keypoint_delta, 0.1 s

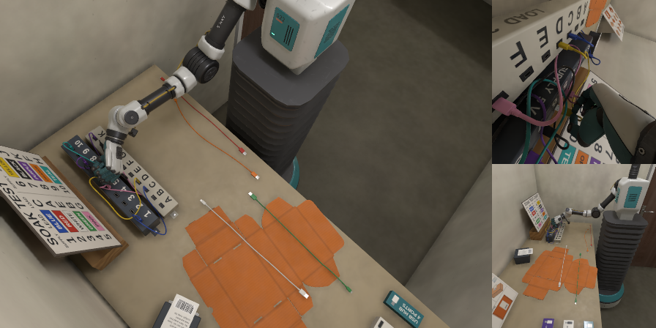R -376 1112 412, -75 39 -53, 60 8 -79, 0, tips 18 38 106, 19 52 108, 6 44 68, -10 42 60, -21 40 55. Base. Camera 2041, 10 91 40, 99 -11 0

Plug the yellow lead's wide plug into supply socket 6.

R496504514513501483515499484t501505497i501495497m500500500r500500500l500500500 B500500500
